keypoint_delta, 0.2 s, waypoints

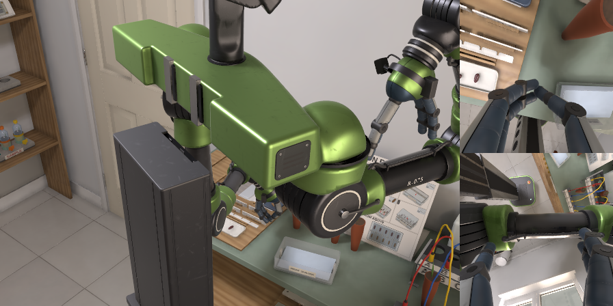R 297 483 802, 0 100 0, 85 0 53, 126, tips 0 -75 146, 12 74 147, -12 74 147. L 133 1176 1435, 8 100 5, 91 -5 -42, 0, tips 0 5 145, 12 -5 146, -12 -5 146. Base. Camera 2128, 0 54 84, 100 0 0

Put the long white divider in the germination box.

R500500500 L468508540500499505487500487t500498499i500501499m500501499 B500500500
